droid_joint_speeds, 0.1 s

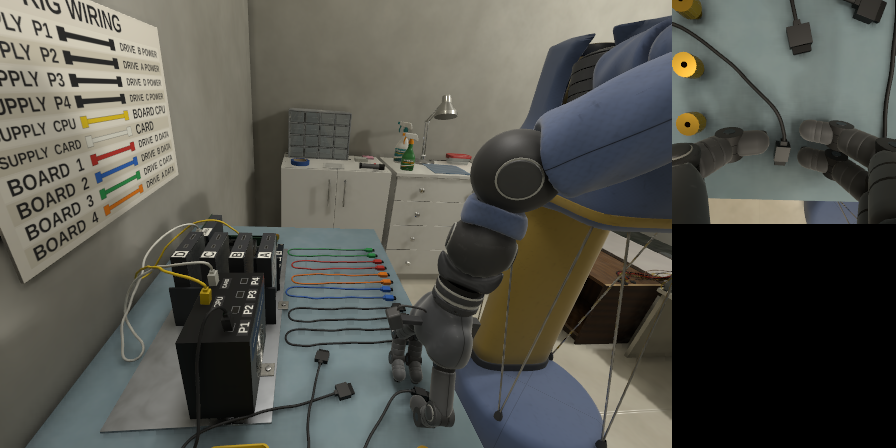R joints 105 9 120 114 47 -3 -29, 478 -734 811, 0 -16 -99, -100 0 0, 28, tips 0 -26 159, 15 24 160, -15 25 160. Torso joints 684. Base. Camera 787 -902 1231, -91 9 -41, 7 100 7

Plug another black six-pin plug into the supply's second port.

[-0.04, -0.06, 0.03, 0.02, -0.11, -0.06, 0.21, 0.82, 0.000, 0.000, 0.000, 0.000, 0.000, 0.000, 0.000, 0.000, 0.000, 0.000, 0.000, -0.001, -0.01]
